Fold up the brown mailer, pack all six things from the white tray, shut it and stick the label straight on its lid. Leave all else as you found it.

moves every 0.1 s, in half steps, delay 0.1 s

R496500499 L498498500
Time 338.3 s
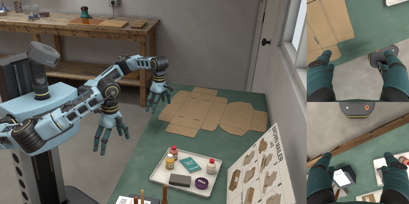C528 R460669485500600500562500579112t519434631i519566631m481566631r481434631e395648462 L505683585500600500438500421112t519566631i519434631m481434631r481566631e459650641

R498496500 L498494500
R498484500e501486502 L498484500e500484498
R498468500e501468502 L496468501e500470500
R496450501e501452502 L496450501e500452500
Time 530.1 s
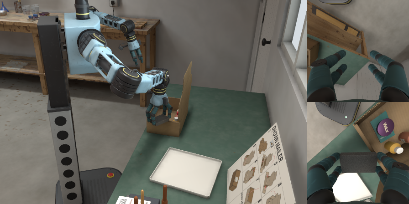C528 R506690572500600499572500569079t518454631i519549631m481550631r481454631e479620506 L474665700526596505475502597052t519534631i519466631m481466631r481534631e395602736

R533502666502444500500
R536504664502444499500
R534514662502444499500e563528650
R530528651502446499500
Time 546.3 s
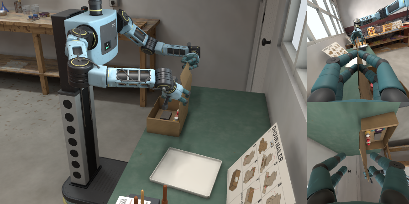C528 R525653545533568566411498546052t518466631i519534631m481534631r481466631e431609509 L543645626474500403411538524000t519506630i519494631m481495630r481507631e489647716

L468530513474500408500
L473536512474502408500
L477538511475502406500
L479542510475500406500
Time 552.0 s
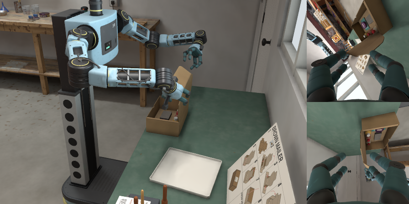C528 R526653545533568566411498546052t518466631i519534631m481534631r481466631e431609509 L552653658469550419573567513052t519534631i519466631m481466631r481534631e496637721

L514496493509530399500
L514496493509532399500
L512498493508530405500
L508498494506522432500
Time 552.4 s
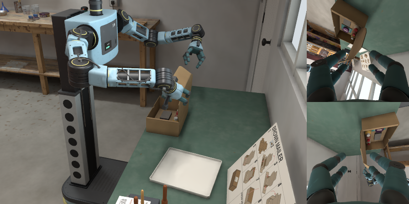C528 R526653545533568566411498546052t518466631i519534631m481534631r481466631e431609509 L556653657487566426598518500052t519534631i519466631m481466631r481534631e493636725

L503498497503512460500
hold
hold
hold
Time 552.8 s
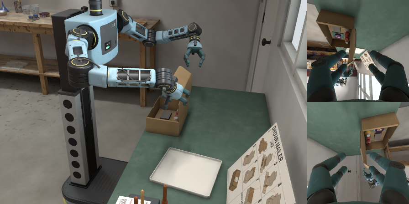C528 R526653545533568566411498546052t518466631i519534631m481534631r481466631e431609509 L556653656495568427600501494052t519534631i519466631m481466631r481534631e492637727

hold
R500514518500502500500i500499500r500501500 L496516483500502500500i500501500m500501500r500499500
R502532535t500507499i500489499m500489499r500511499 L492532465t500493499i500511498m500511498r500489498
R505546550500502500500t500505500i500495500m500495500r500505500 L489546450500504500500t500495500i500505500m500505500r500495500
R508552553t500512500i500488500m500488500r500512500 L486550445t500488500i500512500m500512500r500488500
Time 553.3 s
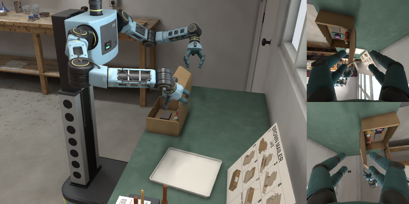C528 R526655548533568565412498547045t518469631i519530631m481530631r481470631e432611510 L556656653495568427600501494045t519531631i519470631m481470630r481530630e492638725

R510552556t500509498i500487497m500487497r500514497 L485552443t500492499i500511498m500511498r500489498
R512552556t500521493i500469488m500469488r500531488 L482552444t500481494i500529489m500529490r500471490
R512552556t500502500i500498500m500498500r500503500e526516512 L480552444t500498500i500503500m500502500r500497500
R512548554t500510498i500486496m500486496r500514495 L481550448500500500500t500489497i500516495m500515495r500485495
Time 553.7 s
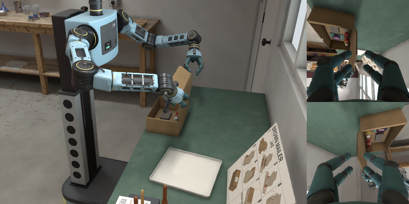C528 R528664557533568565412498547009t518485627i519510626m481510626r481490626e435614511 L554664644494568427600501492012t519516628i519488627m481488627r481512627e491642721

R507536539498502500500t500493504i500513506m500513506r500487506 L484536461t500506503i500489505m500488505r500511505
Rm500509504 Lt500504502
R500508510r500487505 Li500488504m500487505
Rt500503501i500499502m500499502r500501502 L496502499t500498501i500501502m500500502r500499502
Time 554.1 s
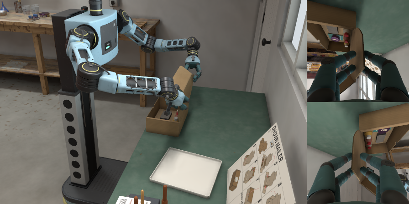C528 R530670562534568565412498547020t518481631i519517630m481517630r481483630e437615513 L552670638493568427600501492020t519519630i519483630m481482630r481517630e491644718

Rt500504500i500496500 Li500503501r500496501
Rt500505500i500495500m500495500 Lt500496500i500504500m500506500r500495500
Rt500505500i500495500m500494500r500506500 Lt500495500i500505500m500506500r500494500
Rt500505500i500495500m500494500r500506500 Li500505500m500506500r500494500
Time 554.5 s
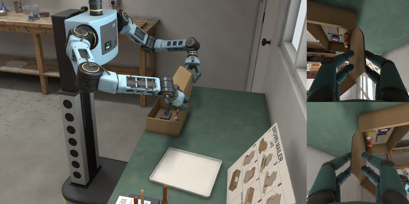C528 R530670563534569565412499548014t518485631i519515631m481515631r481486632e437615513 L552670638494568427600501492016t519516631i519485631m481484631r481515631e491644718

Rt500505500i500495500r500506500 Lt500496500i500505500m500506500
Rt500505500i500495500m500494500r500506500 Lt500495500i500505500m500506500r500495500
Rt501500500i500495500m500499500r500506500 Li500505500m500501500r500494500
Rt500499500i500495500 Lt500499500i500505500
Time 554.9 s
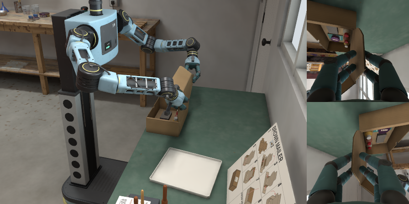C528 R530670563534569565412499548004t518489631i519510631m481510632r481492632e437615513 L552670638494568427600501492005t519511631i519490631m481489632r481509631e491644718

Rt500502499i500499499m500496498r500503498 Lt500499500i500501500m500503499r500499500
Rt500514494i500484491m500479490r500519489 Lt500489495i500516491m500521490r500484491
Rt500524487i500470478m500465477r500533476 Lt500478488i500530479m500536477r500470478
Rt500529481i500462468m500458465r500540465 Lt500472481i500538467m500543465r500461466
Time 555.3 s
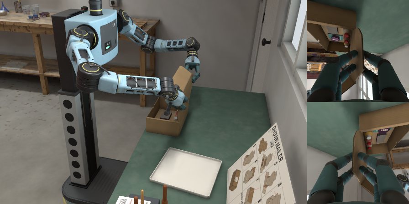C528 R530670563534569565412499547000t519492630i519506630m481509631r481495631e437615513 L552670638494568427600501492000t519509631i519494630m481491631r481505631e491645718

Rt500527482 Li500537469m500541466
Lt500474483
Rm500460467 Lm500540467
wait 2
R489498504500524500500 L489498504500476500500
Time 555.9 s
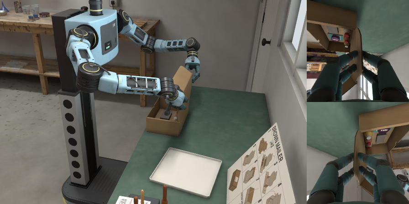C528 R530670563534568565412499547000t518493630i519505629m481507631r481495631e437615513 L552670638493568427600501492000t519507630i519495630m481492631r481505630e491645718

R480498508498546500500 L479498503502454500500
R472498514498566500500 L469498503502434499500
R469498517498572500500 L465498500502428499500
R470500522500576500500 L464498496500426500500
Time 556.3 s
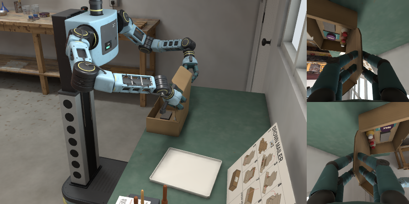C528 R528670564548570554425500567000t518493630i519505629m481508631r481495631e430612510 L549670638511569429599501516000t519508630i519495630m481492631r481505630e483646725

R473500527502574500500 L467498490500424500500
R479500530502576500500 L468498486500424500500
R483498531502576499500 L471498483500424500500
R489498530500578498500 L474498480498424500500
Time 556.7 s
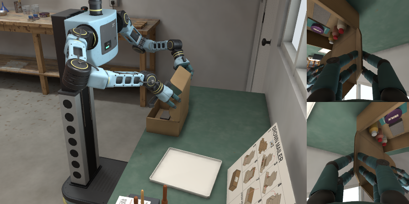C528 R524670567564570531457500590000t518493630i519505629m481507631r481495631e427613509 L545670638538570439585500553000t519507630i519495630m481492631r481504630e475650727

R493498531501578496500e552548524 L475500476498424500500
R494500534499578494500 L475500476497422495500
R494502534500576490500 L473502475496424493500
R488504534498574483500 L469506476493426486500
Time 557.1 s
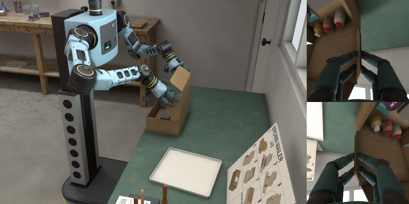C528 R523670571572569502497500600000t518493630i519505629m481507631r481495631e435621513 L542670635560569459556500583000t519507630i519495630m481493631r481505630e469659716

R482510535498570475500 L464510479489432479500
R469518536495560462500 L454518487483440465500
R459526534493550449500 L446528494478452454500
R450538531490536438500 L440538500476464443500
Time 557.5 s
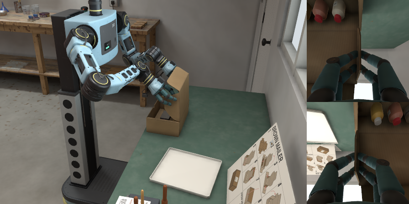C528 R520671575577558473533500594000t518493630i519505629m481507631r481495631e444633523 L537671634579558481522501597000t519507629i519495630m481493631r481505630e458665708

R446546528487524431500e497576557 L437548506476478437500
R445556524484512427500e490568553 L439556508477490431500t500475484i500536471r500462466
R446562520480504426500 L442564509478500429500
R449568517478496427500t500526483i500464470m500459466e471568555 L448570511482508428500
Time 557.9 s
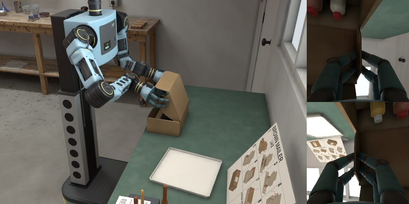C528 R512678578588525459544492589000t518493630i519505629m481507631r481495631e443644531 L529678635596525488510508599000t519507629i519495630m481493631r481505630e445664713

R454566514475490432500e462568557 L455570510485512431500
R465550510480490452500e465550543 L468554507491512449500
R477528509488494473500 L479532501
hold
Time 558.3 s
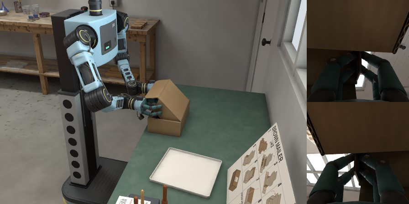C528 R506686580592490461538489592000t518493630i519505629m481507631r481495631e438653538 L523686637598490483518511598000t519507629i519495630m481493631r481505630e447664714

hold
hold
hold
hold
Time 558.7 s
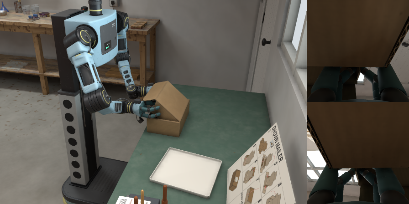C528 R505687580592487462537489592000t518493630i519505629m481507631r481495631e438653539 L522687637598487482519511597000t519507629i519495630m481493631r481505630e447664714

R497496497485486505500t500514493i500479488m500477486r500523486 L497500505515512495500t500487493i500520488m500523487r500477486
R496494491473476510500t500500499i500499500m500501500r500501500 L500500510528524494500t500499500i500501500m500499500r500499500
R496494489473476512500t500498500i500502500m500502500r500498500 L500498510528524494500t500502500i500498500m500498500r500502500
R498494491481484510500t500499500i500501500m500501500r500500499 L500498508521518499500t500501500i500499500m500499500r500500499
R499494496490490506500t500499500i500502499m500502500r500499499 L501498504t500502499i500498499m500498499r500501499
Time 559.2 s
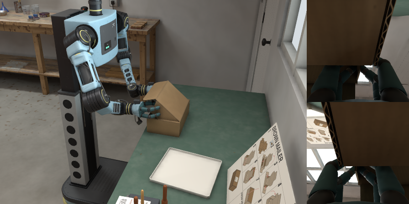C528 R505687579595488473528501596001t518491630i519508630m481509631r481492632e437649533 L522687638595488471529500596001t519509630i519492631m481491631r481508631e449661720

R501496496495494505500i500499499m500501500r500501499 L501496504508504502500t500500499i500501499m500500499r500499499
R500494498497496503500t500491501i500510500m500511500r500488500 L500496502506502501500t500509501i500491500m500489500r500512500
R496494499499498504500t500494501i500509500m500508500r500491500 L495496503503502503500t500506501i500491500m500492500r500510500
R478496505501502504500t500491501i500514500m500510500r500488500 L478496505501500504500t500509501i500487499m500490500r500511500
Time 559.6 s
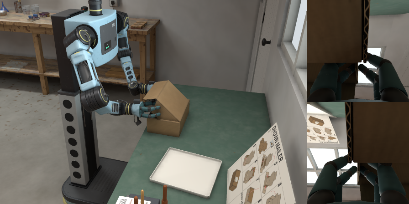C528 R505686579597490476524504597010t518486630i519512630m481513631r481487631e436648531 L523686638594490468532496595010t519513630i519488631m481486631r481512631e450660722

R458496515505504505500i500507501r500494500 L458494511499498506500t500505501i500493500m500495500r500506500
R442496521507506504500 L442494513496494507500
R435494524507506504500r500499500 L433496515494494507500t500502501i500500501
R432496525508504502500e464520506 L428496516494494507500
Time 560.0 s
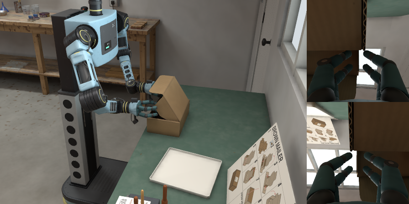C528 R499686581596493474526503597025t518480631i519521631m481521631r481479631e434649532 L517686640595493469531497595025t519520631i519479630m481480631r481520631e445658724

R435496514509500504500t500494500i500505500m500506500r500494500e458510494 L437496522496498507500t500507500i500495500m500494500r500506500
R445494464507496512500t500489500i500510500m500510500r500490500e449472453 L472494559501502515500t500511500i500490500m500489500r500511500
R462490409507492522500t500495500i500505500m500505500r500495500e440422412 L515490596507508522500t500505500i500495500m500495500r500505500
R499488374506486536500t500487500i500514500m500514500r500486500e438376389 L564484605513514534500t500513500i500486500m500486500r500514500
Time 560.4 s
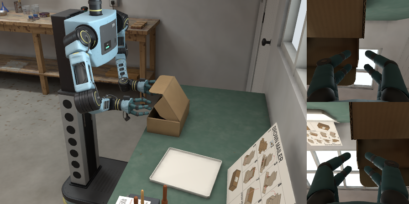C528 R489685580597499475525500597038t518473631i519527631m481527631r481473631e426646526 L509686646595499470530500595038t519528631i519473631m481474631r481527631e443653733

R540486365508482547500t500478500i500523500m500523500r500477500 L600476589519518543500t500515500i500485500m500485500r500515500
R584486380508484553500t500472500i500528500m500529500r500471500 L628470550521518550500
R614484397509484558500 L645464513524518555500e614420539
R634484412510486562500 L651458488525518559500i500496500m500496500
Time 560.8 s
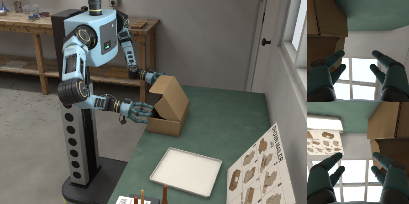C528 R496684560596524483517502599084t518449632i519549632m481549632r481451632e418625512 L525683659590524463538499592066t519542631i519460631m481460631r481540631e457637746

R639484422510482564500m500505499r500495499 L647450477529520560500t500505500i500493500m500493500r500506500
R626488437511472566500 L615440473535532560500t500506500i500493500m500493500r500507500
R606492453512458564500e556420490 L580432475538544556500
R577490471514454555500 L542434479536548547500
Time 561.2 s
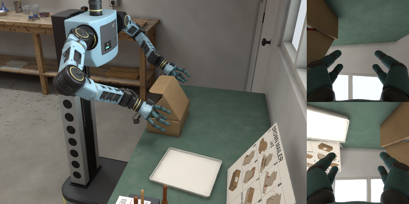C528 R517685548582557494505503600098t518443631i519557631m481557631r481443631e422613509 L547677656573556461549496587078t519547631i519453631m481453631r481546631e477628744

R556490482513458542500 L516442483528546537500
R538492486509464533500 L503454486524540530500
R531496489505468530500e578424518 L499462487521534525500e530490486
R530500486503470530500e580432525 L499466487519532523500e539498472
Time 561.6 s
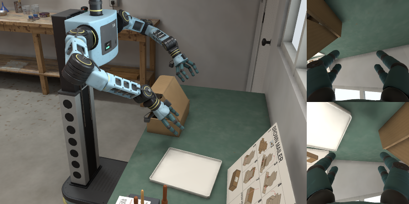C528 R526685545565574515482495598098t518443631i519557631m481557631r481443631e433602509 L551669653550575457569495572081t519549631i519452631m481452631r481549631e485622742

R535502483502466533500e568478524 L498464483523536524500
R540506489505460538500 L494460480529542527500
R541508499508452543500 L490456473532548528500
R544512514505438532500 L475452459541556526500
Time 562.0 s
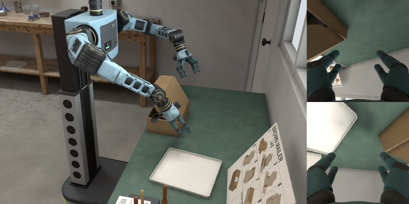C528 R531687542546585525467490594098t518443631i519557631m481557631r481443631e444600513 L550663651531586460582497557081t519549631i519452631m481452631r481549631e493623735

R550516524495422511500 L455448444553566521500
R554524533486410491500 L436448430562574517500
R555530537479404477500e575550565 L424448421567578514500t500498500i500502500m500502500r500498500e590468351
R551534545476402470500e570546570 L420456410564578517500t500496500i500504500m500504500r500496500e582444343
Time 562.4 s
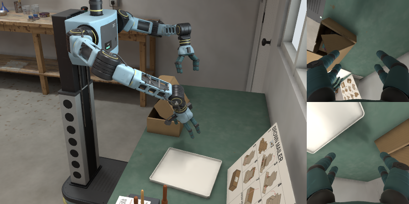C528 R539690546526589538432489573098t518443631i519557631m481557631r481443631e457609522 L543656642509597478597496523081t519549631i519452631m481452631r481549631e507621717

R549534555475406467500e567542573 L420464401556572525500e569426337
R549534579479426475500e563538581 L426480388541558543500t500494500i500510500m500510500r500490500e547418332
R548534610e562534586 L431498375525542559500t500499500i500501500m500501500r500499500e526424327
R546532638e559530592 L437510364514528573500r500499500e504444316
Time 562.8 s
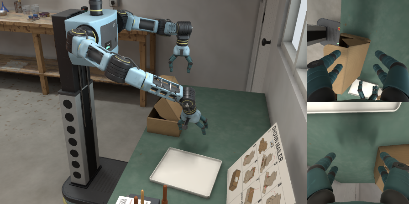C528 R547695555521590539406507533098t518443631i519557631m481557631r481443631e467615534 L531652626489599507598511486070t519544631i519458631m481458631r481543631e516610692

R545530652497494495500e555528599 L441516359506520579500t500501500i500497500m500497500r500502500e473476299
R532522625 L453514386501512564500
R519512578 L465510428499506539500r500501500
R504504536499500498500
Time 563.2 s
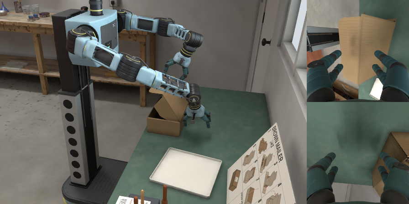C528 R554700576520590538405510528098t518443631i519557631m481557631r481443631e474619547 L522653606453587516584549477073t519544631i519456631m481456631r481543631e512607665

hold
hold
hold
R495502503 L495514503499500498500t500499500i500501500m500501500r500499500
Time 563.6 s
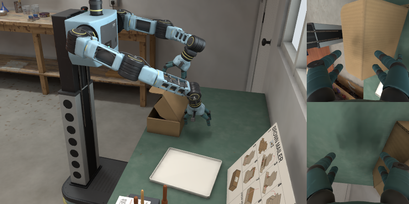C528 R555701579521590538405510528098t518443631i519557631m481557631r481443631e474619547 L520654604450585515582552476073t519544631i519456631m481456631r481544631e511607663

R491504502 L493528504497500495500t500496500i500506500m500506500r500494500
R487506503 L489540504497500493500t500498500i500502500m500502500r500499500
R487508503 L488544506497500493500t500492499i500513499m500513499r500487499
R487508503 L486546505498500491500t500499500i500500499m500499500r500501500
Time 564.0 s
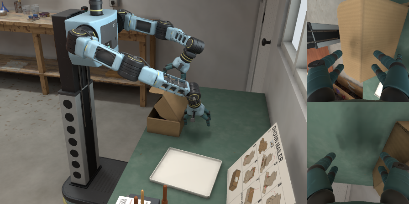C528 R554702579521590538405510528098t518443631i519557631m481557631r481443631e474619546 L520658604452586514583550475067t519542631i519459631m481459631r481541631e512610665

R487508501 L486546505496500489500i500501500m500501500r500499500
R489506502 L482542506494500480500t500501500m500498500
L477538509490500471500t500499500i500501500m500501500r500499500
L473532510488500462500t500493499i500511499m500511499r500489499e515498557
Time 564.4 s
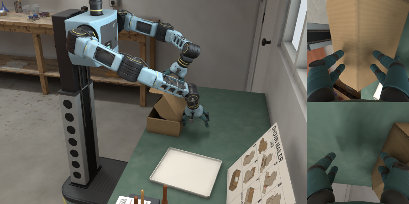C528 R553703579521590538405510528098t518443631i519557631m481557631r481443631e473619545 L518666604458590513586543474063t519540631i519461631m481461631r481539631e513613670

L471530510486500456500t500485498i500523496m500523496r500477496e514498555
L473528510484500453500t500487499i500521497m500521497r500480497e512494554
L475528509484500453500i500513498m500513498r500487498
L478528507484500453500t500500501i500503500m500503500r500498500
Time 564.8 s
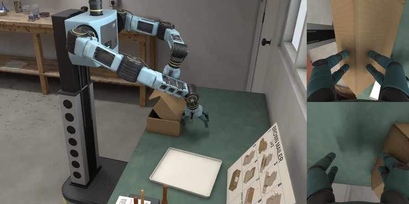C528 R552703579521590538405510528098t518443631i519557631m481557631r481443631e473619545 L514670606482598506594519472036t519527630i519475629m481475630r481525630e515612679

L482528506486500454500t500501500i500501500m500501500
L486528505485500451500t500501500i500501500m500501500
L489528504485500451500t500499500i500501500m500501500r500501500
L493528504485500451500t500499500i500501500m500501500
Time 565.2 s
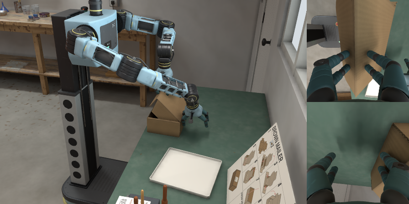C528 R552703579521590538405510528098t518443631i519557631m481557631r481443631e473620545 L512675606507600498596492472037t519527630i519474630m481474630r481524630e515612683

L493528503487500452500t500501501i500499501m500499501r500502501
L491532504487500452500i500498502r500503502
Rm500503500 L487536503486500454500t500502501i500498502m500498502r500504502
Rm500504500 L480540506489500460500i500498501
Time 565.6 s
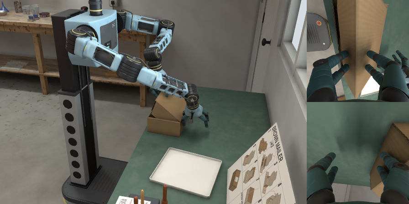C528 R552703579521590538405510528098t518443631i519557631m481555631r481443631e473620546 L511679607533594490590466473041t519528631i519471631m481471631r481527631e515613683

Rm500504499 L476544507491500469500t500501500i500499501r500502500
Rm500504499 L473548508
L475546509497500493500
R498498501m500505499 L484534507500500500500i500501500
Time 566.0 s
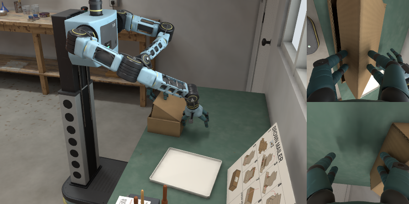C528 R552703579521590538405510528098t518443631i519557631m481556632r481443631e473620546 L507686608547587486584451475045t519530631i519469632m481469632r481530631e514617681

L491520504m500503499
Rm500505498 Li500504499m500504499r500497499
Lt500494499i500510498m500510498r500490498
hold
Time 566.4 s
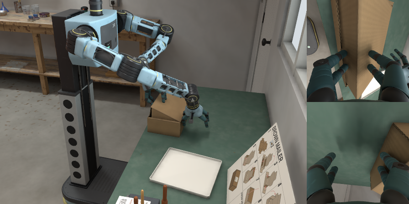C528 R553703579521590538405510528098t518443631i519557631m481557632r481443631e473620545 L506689608546588486584452475045t519531631i519470632m481470632r481531631e514618681

Lt500493498
Lt500494499
Rm500504499
Rm500504499 Lt500497500i500505499m500505499r500494499
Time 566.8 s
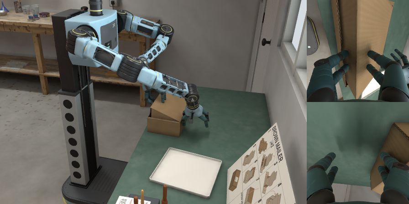C528 R553703579521590538405510528098t518443631i519557631m481557631r481443631e473619545 L506689608546588486584452475040t519528631i519472631m481472631r481528631e514618681

L498502501504500509500t500499500i500502500m500502500r500498500
L497504503506502520500t500501500i500499500m500499500r500501500
L495506503510502529500t500503500i500497500m500497500r500503500
L495506505511502533500t500501500i500499500m500499500r500501500
